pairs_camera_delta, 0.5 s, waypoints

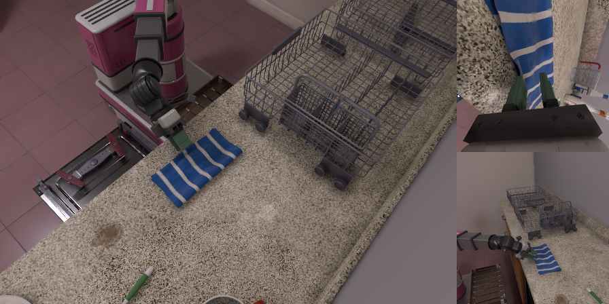R -135 -23 1024, 53 80 27, 50 -4 -86, 26. Camera 906, 5 -53 -85

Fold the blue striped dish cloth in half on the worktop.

position x=+2 y=-22 z=-37 rotation rx=+15.6 ry=-13.3 rz=+9.4
